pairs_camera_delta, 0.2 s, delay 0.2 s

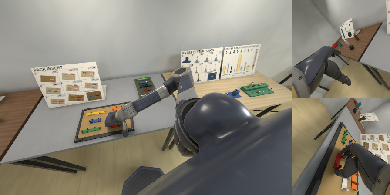R -204 176 644, -6 45 89, -99 7 -10, 53, tips 14 13 124, 21 87 126, 4 75 126, -13 74 121, -28 76 109. L -616 253 271, -35 52 78, 86 51 4, 96, tips 15 12 123, 21 -106 124, 4 -106 125, -13 -107 122, -28 -104 102. Base. Head -40 48. Camera 626, 0 -67 -74

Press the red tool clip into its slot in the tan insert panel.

R: position x=+0 y=-10 z=-11 rotation rx=-0.1 ry=+0.0 rz=+0.0 grip=+25 thumb thumb_x=+0 thumb_y=-10 thumb_z=+0 index index_x=+0 index_y=+10 index_z=+0 middle middle_x=+0 middle_y=+18 middle_z=+0 ring ring_x=+0 ring_y=+17 ring_z=+0 little little_x=+1 little_y=+14 little_z=-1 | L: position x=+0 y=+0 z=+0 | base forward=+0 left=+0 turn_left=+0.0
